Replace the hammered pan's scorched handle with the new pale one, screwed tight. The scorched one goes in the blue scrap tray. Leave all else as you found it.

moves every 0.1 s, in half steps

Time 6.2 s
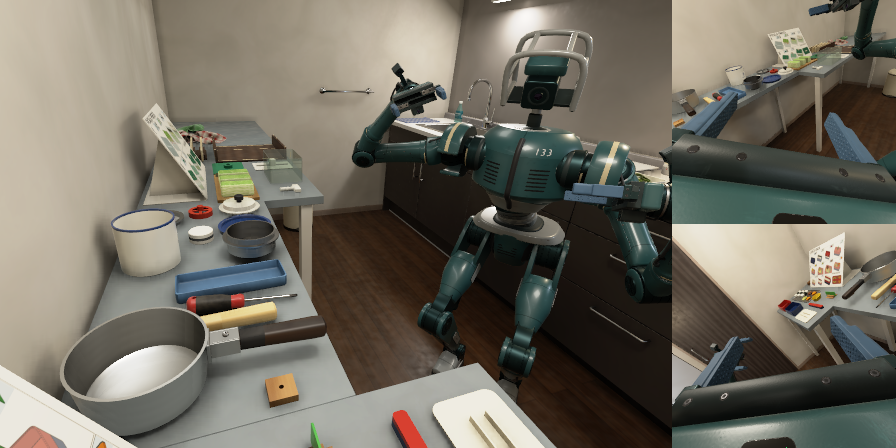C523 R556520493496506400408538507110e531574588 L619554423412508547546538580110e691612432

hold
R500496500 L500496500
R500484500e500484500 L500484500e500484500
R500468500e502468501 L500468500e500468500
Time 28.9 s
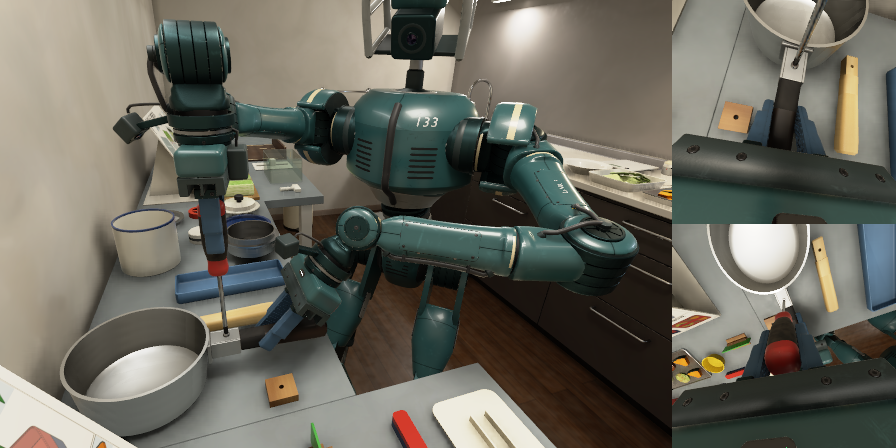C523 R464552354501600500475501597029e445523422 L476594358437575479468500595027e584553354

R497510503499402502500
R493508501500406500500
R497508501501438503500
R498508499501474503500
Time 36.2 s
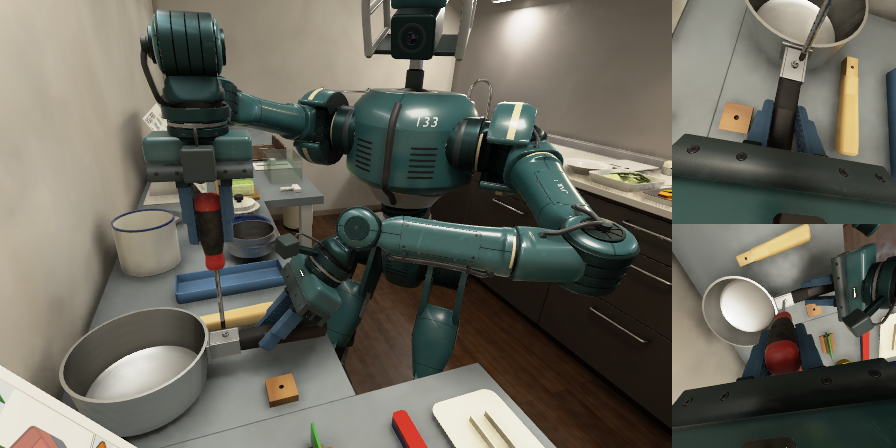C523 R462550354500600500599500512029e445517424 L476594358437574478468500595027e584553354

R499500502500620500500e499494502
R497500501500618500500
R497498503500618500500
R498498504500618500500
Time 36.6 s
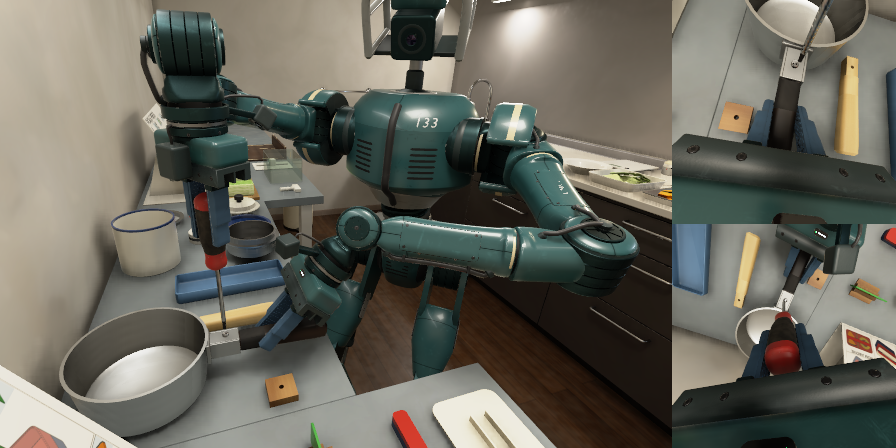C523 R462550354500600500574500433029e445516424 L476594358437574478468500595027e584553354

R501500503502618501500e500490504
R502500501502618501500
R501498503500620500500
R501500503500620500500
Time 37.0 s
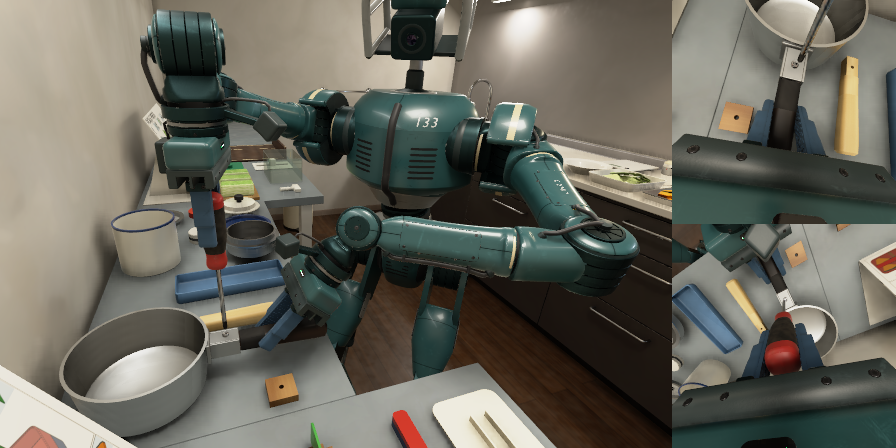C523 R462550355500600500498500400029e445515425 L476594358437574478468500595027e584553354

R501500503500618500500
R501502503500610500500e497494503
R504510502499570502500
R500518500500520500500
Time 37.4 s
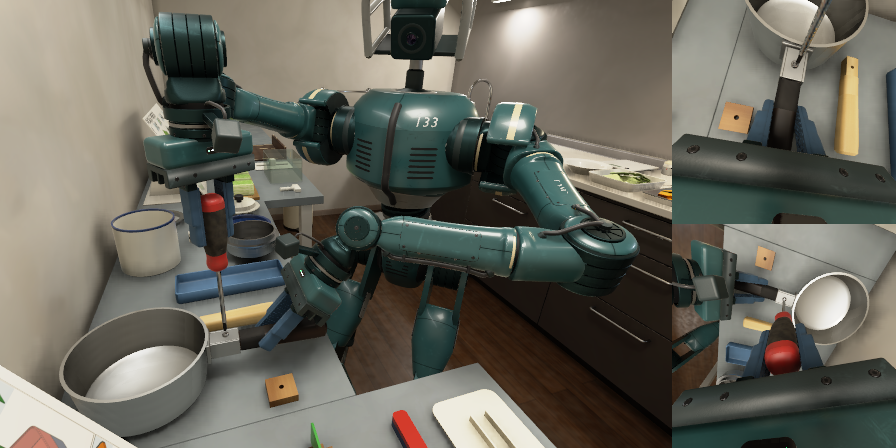C523 R462551355500600500432500427029e444515426 L476594358437574478468500595027e584553354

R498516499500458500500
R498510499502410501500
R497510497502386501500e503506497
R496510498502380501500e502504496
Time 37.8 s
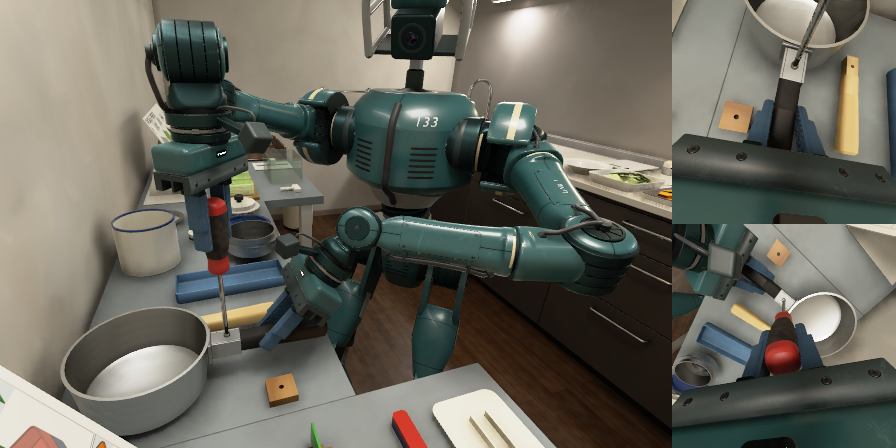C523 R462552355500600499476499403029e444516425 L476594358437575479468500595027e584553354

R496508498502378501500e501508498
R498508499502380501500e502510496
R498508499502380501500e503504497
R498508499502380501500
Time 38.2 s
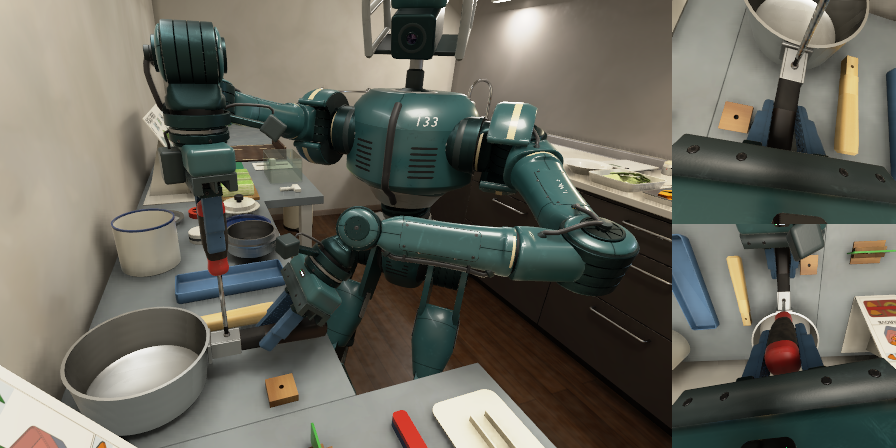C523 R462552354500600499549499413029e444517425 L476594358437575479468500595027e584553354

R498508499502380501500
R499508497504380502500
R503508499503380503500
R499508502501380503500e502500496
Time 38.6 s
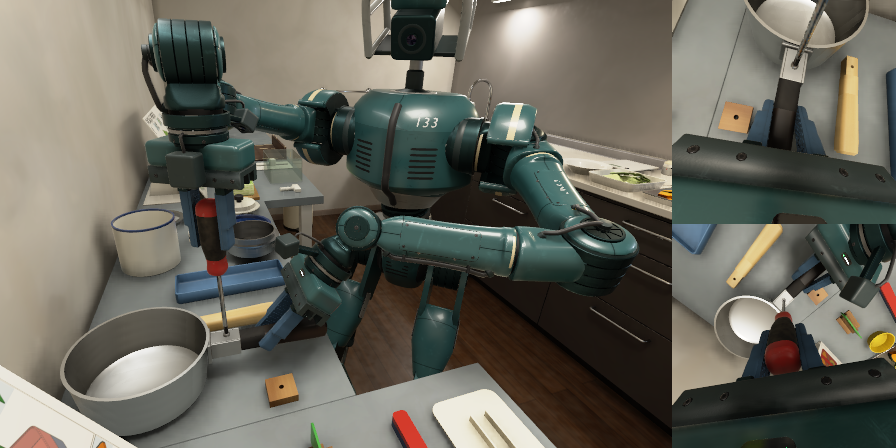C523 R463552353501600499600499490029e445518424 L476594358437575479468500595027e584553354

R497508501502380501500e501502498
R498508499504380502500e505502498
R502508501503380503500e506502496
R501508503501380503500e501504498
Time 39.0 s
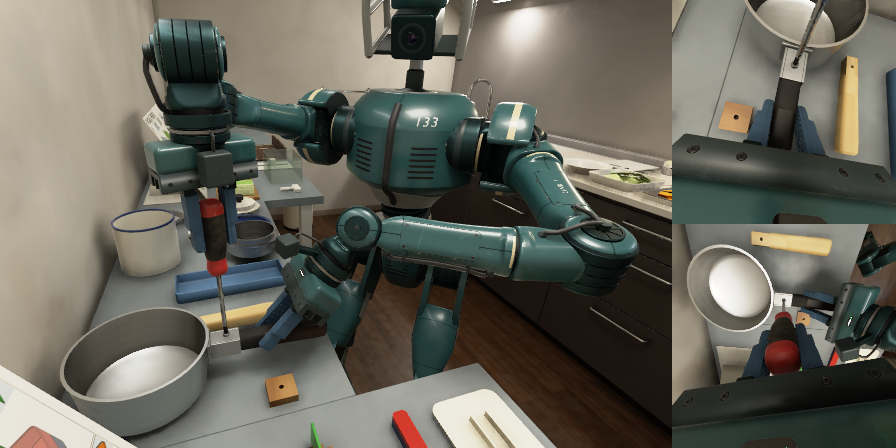C523 R463552353501600499572500570029e445518424 L476594358437574479468500595027e584553354

R498508504501382503500e498508499
R498508504501382503500e498508499
R500510504501380503500e497506501
R498510504501378503500e497504501
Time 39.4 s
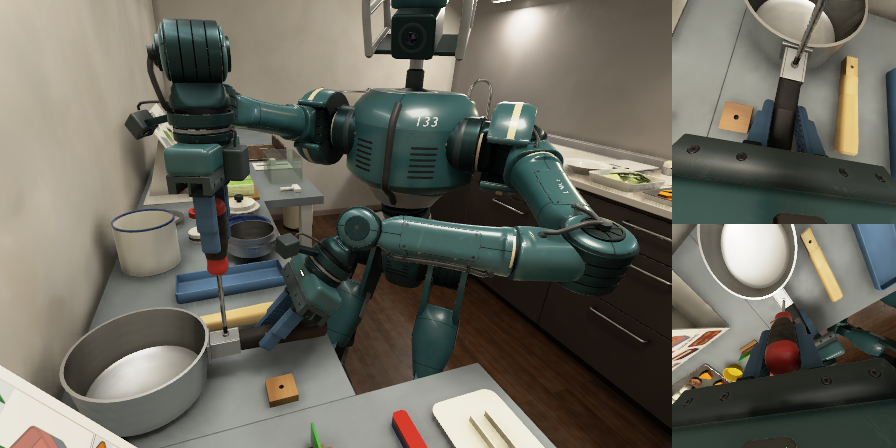C523 R464552354501600499495501600029e444519424 L476594358437574479468500595027e584553354

R498508504501380503500e497506501
R497508503501388503500e497506501
R496508500502428501500e499506502
R496508500502470501500e499502502
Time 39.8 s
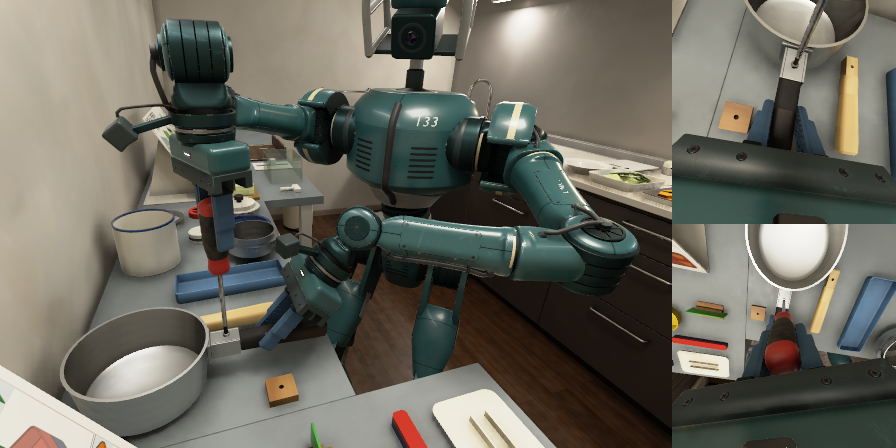C523 R464552355501600500430501572029e444519424 L476594358437574479468500595027e584553354

hold
R498508499
R498506499
R498496499
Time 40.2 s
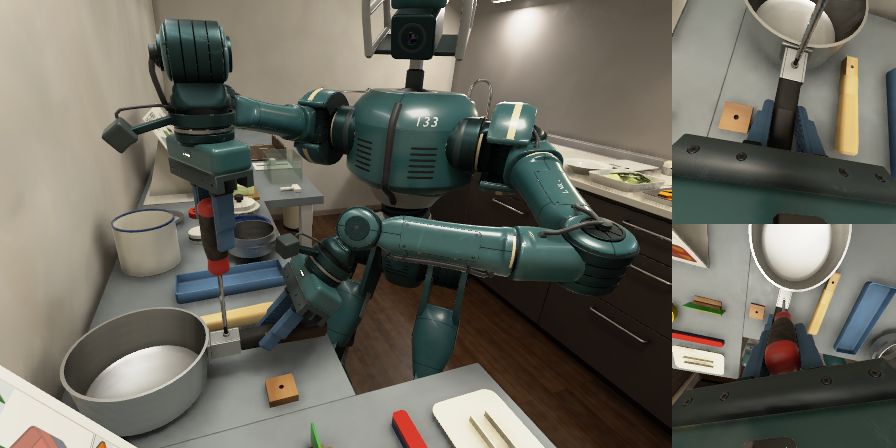C523 R464552355501600500428501570029e444519424 L476594358437574479468500595027e584553354

R497488501499508502500
R497486501500548500500
R500490496502590501500
R500498496502612501500
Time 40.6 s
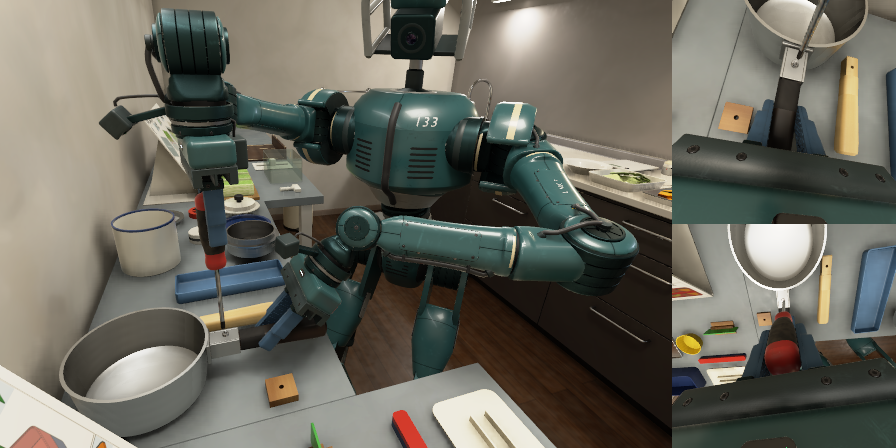C523 R463550354500600500465500594029e445518423 L476594358437574478468500595027e584553354

R503500499499616502500e500496500
R498500499500616500500
R498500499500618500500e502492501
R498502499500616500500
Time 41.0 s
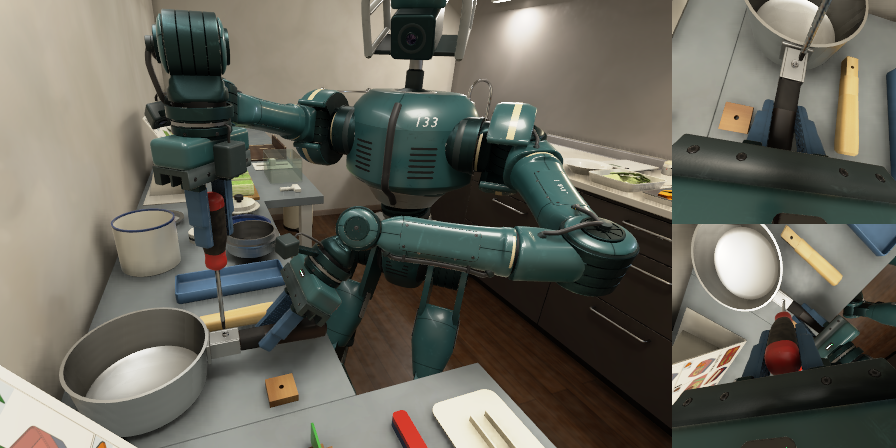C523 R463550354500600500547500588029e446517423 L476594358437574478468500595027e584553354

R496500498500616500500
R496498498500618500500
R497500497502620501500e504496502
R497500501500618500500
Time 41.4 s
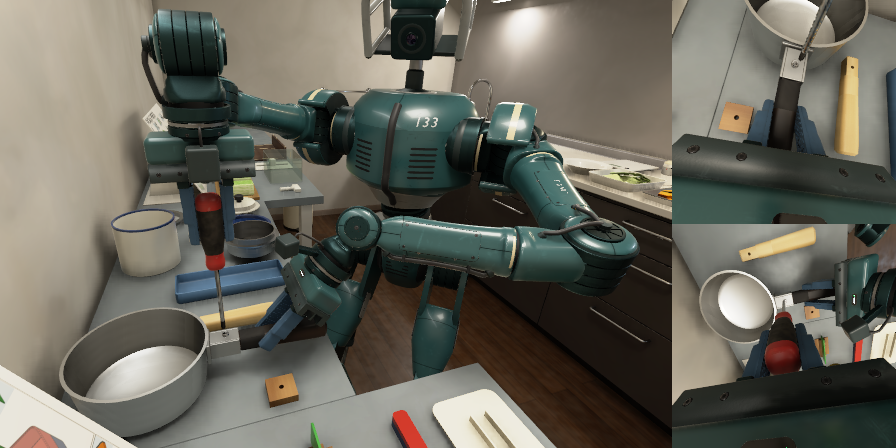C523 R462550353500600500598500521029e446517423 L476594358437574478468500595027e584553354

R497498501500618500500
R497498503500616500500e498492504
R498500504500616500500
R498500504500616500500
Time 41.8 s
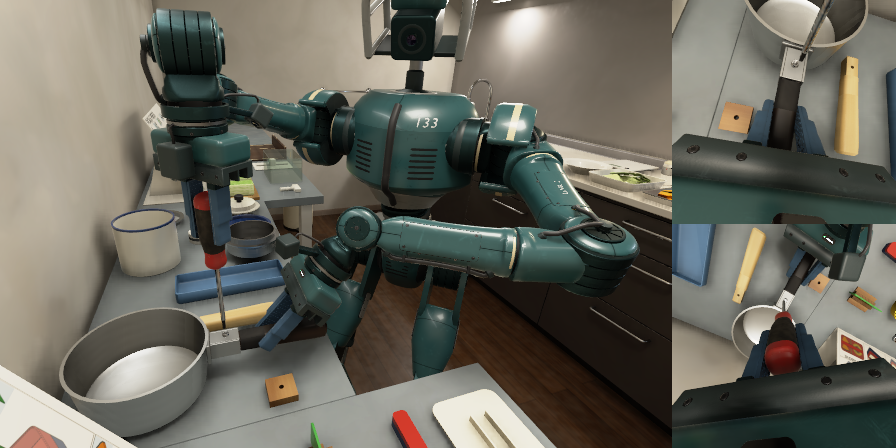C523 R462550354500600500586500450029e445516424 L476594358437574478468500595027e584553354

R500500504500618500500
R500500500502618501500e501494503
R502500501502616501500
R501498503500616500500
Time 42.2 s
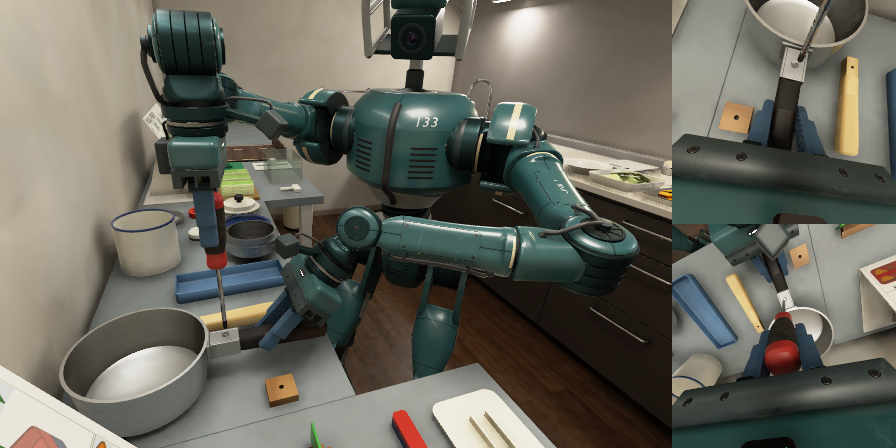C523 R462550354500600500508500400029e445515425 L476594358437574478468500595027e584553354

R500500504500616500500e495494507
R501500503500620500500
R501500503500610500500
R499510502500570500500
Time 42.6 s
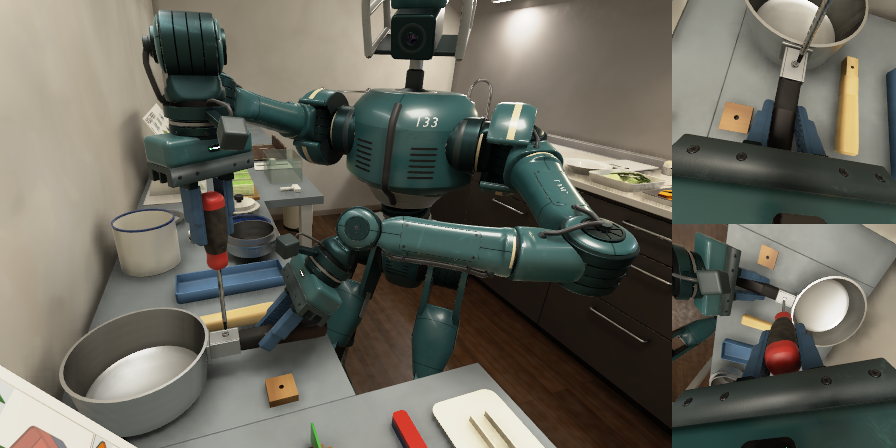C523 R462550355500600500434500425029e444514425 L476594358437574478468500595027e584553354

R500520500500518500500
R498518499500458500500
R499514497499410502500e498506499
R497512497499386502500e501502498
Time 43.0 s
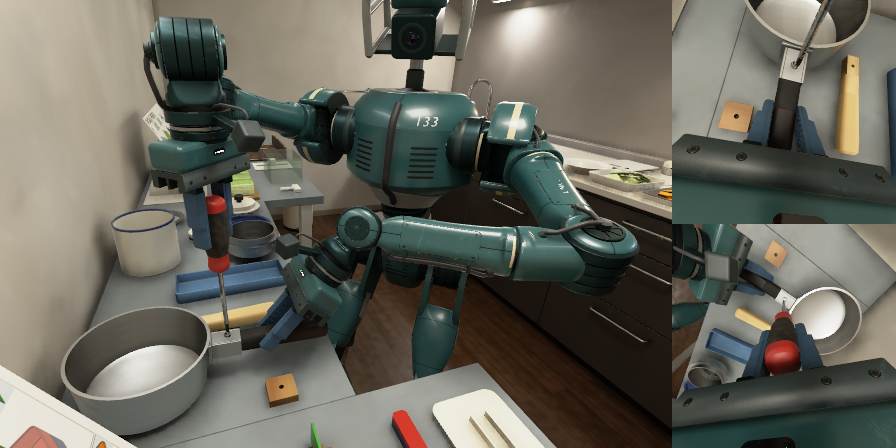C523 R462551355501600500466500406029e443515426 L476594358437575479468500595027e584553354

R497512497499380502500e502504496
R493512495500378500500
R495512496500380500500
R497512497499380502500
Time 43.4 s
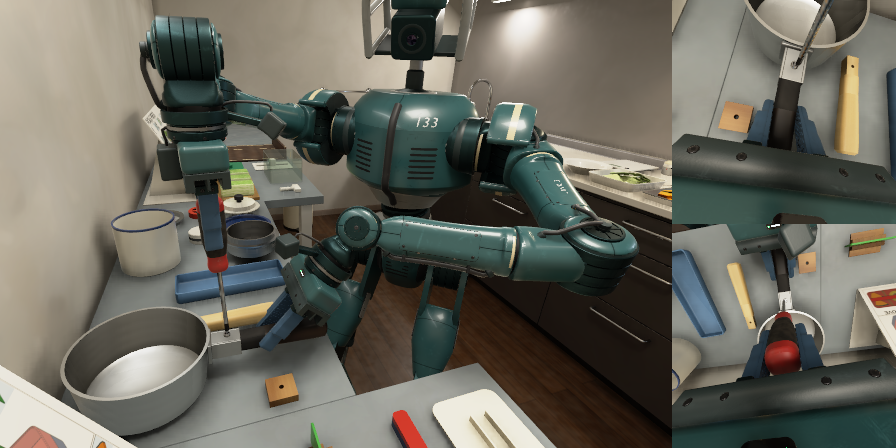C523 R462551355501600499549499413029e444516425 L476594358437575479468500595027e584553354

R500512496499380502500e502506496
R501512494501382503500e506502496
R499512497499380502500e502502496
R499512497499380502500
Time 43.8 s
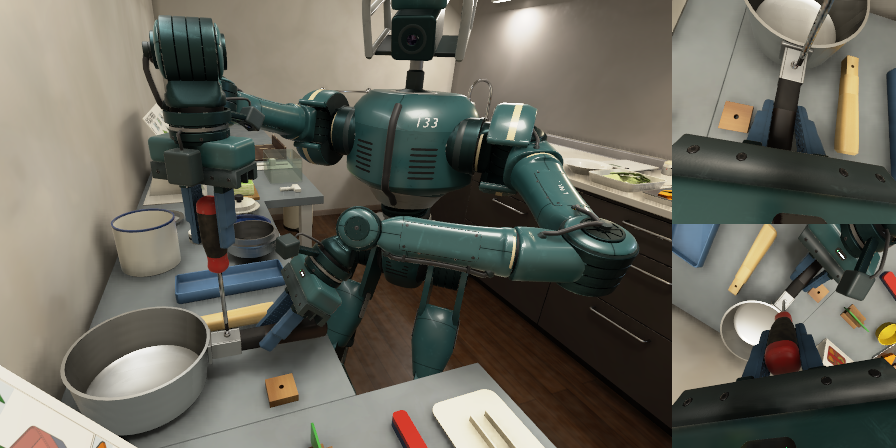C523 R463551354501600500598499480029e445516424 L476594358437575479468500595027e584553354

R499512497499380502500
R499512497499380502500
R501512498499378502500e499506497
R501512498499380502500e498504499
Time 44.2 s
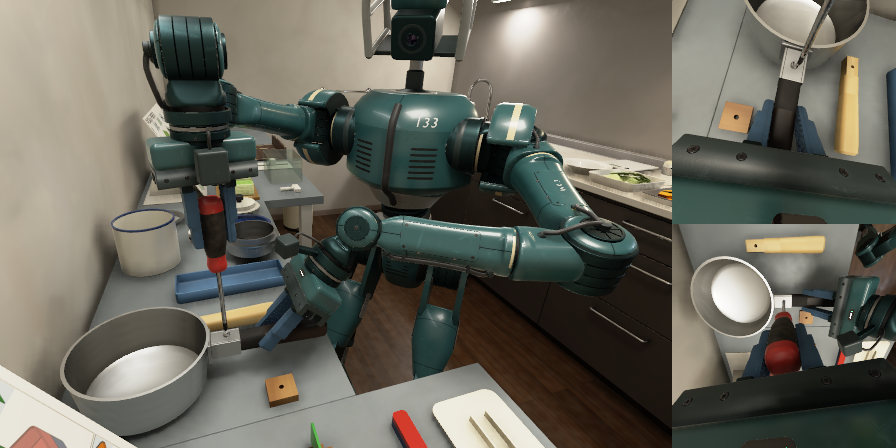C523 R463551354501600500586499551029e445518424 L476594358437575478468500595027e584553354

R501512498499378502500e498504499
R501512498500380500500e498510499
R501512498500378500500e499506502
R500512500498380499500
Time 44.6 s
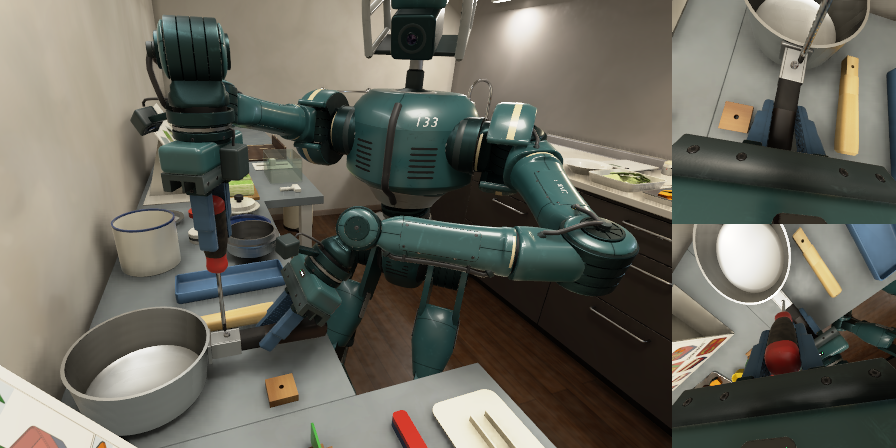C523 R464551354500600501506499600029e445518423 L476594358437575478467500595027e584553354

R500512500498380499500
R497512501498380499500
R500512500498386499500
R500512500498424499500
